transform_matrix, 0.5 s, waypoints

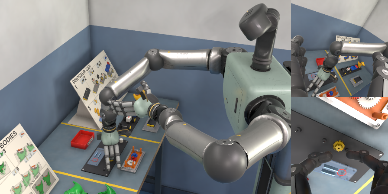R 598 -197 32, -1 1 -100, -17 99 1, 23, tips 0 -22 129, 23 103 129, 0 19 131, -23 101 131. L 515 -34 445, 57 -82 -7, -76 -56 33, 126, tips 0 76 145, 23 -74 147, 0 -74 147, -23 -74 147. Camera 527 1134 1118, -5 -86 -50, -100 5 2
right matrix: -0.986 -0.169 -0.006 0.598 -0.169 0.986 0.007 -0.197 0.005 0.008 -1.000 0.032; gripper: 0.023; thumb: 0.000 -0.022 0.129; index: 0.023 0.103 0.129; middle: 0.000 0.019 0.131; ring: -0.023 0.101 0.131
left matrix: 0.310 -0.761 0.570 0.515 0.134 -0.559 -0.818 -0.034 0.941 0.330 -0.071 0.445; gripper: 0.126; thumb: 0.000 0.076 0.145; index: 0.023 -0.074 0.147; middle: 0.000 -0.074 0.147; ring: -0.023 -0.074 0.147

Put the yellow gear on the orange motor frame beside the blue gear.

right matrix: -0.985 -0.172 -0.005 0.597 -0.172 0.985 0.007 -0.197 0.004 0.007 -1.000 0.006; thumb: 0.000 -0.021 0.129; ring: -0.023 0.103 0.129
left matrix: 0.309 -0.761 0.570 0.515 0.134 -0.559 -0.819 -0.034 0.941 0.330 -0.071 0.445
